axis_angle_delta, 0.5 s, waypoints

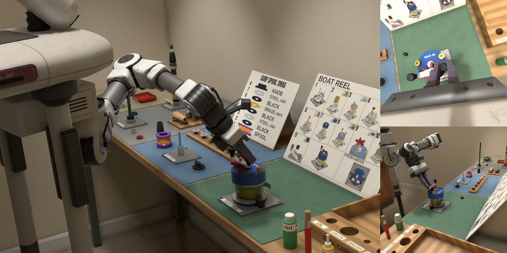R 609 -210 155, 55 -17 -82, -30 -95 0, 17. Camera -443 -1269 744, 60 74 -31, 76 -65 -8

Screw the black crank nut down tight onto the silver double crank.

position: 0.0 0.0 -0.1; rotation: -0.59 0.81 0.03 0.2; gripper: 2.8
